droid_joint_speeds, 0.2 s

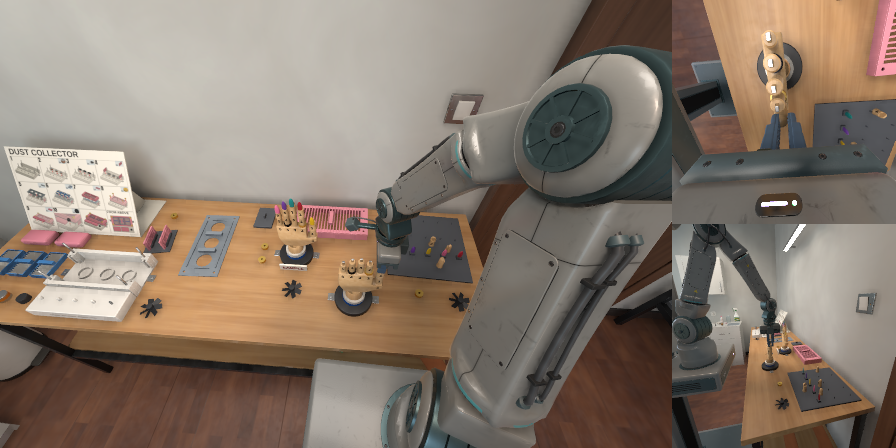R joints 17 16 33 134 -14 33 -63, 398 82 185, 0 2 -100, 100 1 0, 11. Torso joints 555. Base. Camera 1 158 784, 66 7 -75, 10 -99 0

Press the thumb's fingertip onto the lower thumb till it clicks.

[-0.06, 0.08, -0.06, 0.02, -0.09, -0.08, 0.08, 1.00, 0.000, 0.000, 0.000, 0.00]
